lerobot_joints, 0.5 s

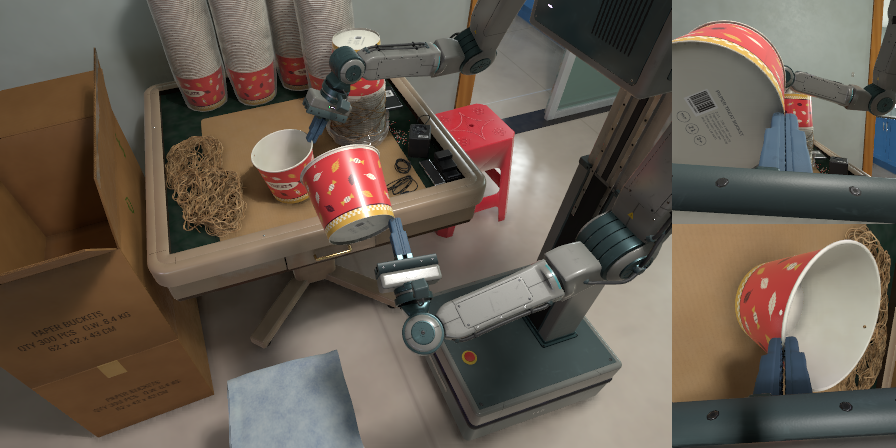R joints -3 25 105 22 -71 -83, 534 -381 168, 50 0 -87, 87 0 50, 2. L joints 8 -1 68 110 -101 -103, 474 43 241, -11 -92 38, -99 10 -3, 0. Torso joints 931. Camera 716 577 888, -16 -66 -74, -96 29 -6
{"right_j1.pos": -2.8, "right_j2.pos": 24.9, "right_j3.pos": 105.2, "right_j4.pos": 22.0, "right_j5.pos": -71.1, "right_j6.pos": -83.4, "right_grip.pos": 2, "left_j1.pos": 8.3, "left_j2.pos": -0.5, "left_j3.pos": 67.9, "left_j4.pos": 110.1, "left_j5.pos": -101.0, "left_j6.pos": -102.7, "left_grip.pos": 0, "t1.pos": 931.3}

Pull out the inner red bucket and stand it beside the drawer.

{"right_j1.pos": -3.2, "right_j2.pos": 23.8, "right_j3.pos": 102.8, "right_j4.pos": 21.3, "right_j5.pos": -68.5, "right_j6.pos": -84.5, "right_grip.pos": 0, "left_j1.pos": 8.3, "left_j2.pos": -0.5, "left_j3.pos": 67.8, "left_j4.pos": 110.1, "left_j5.pos": -101.0, "left_j6.pos": -102.7, "left_grip.pos": 0, "t1.pos": 931.3}
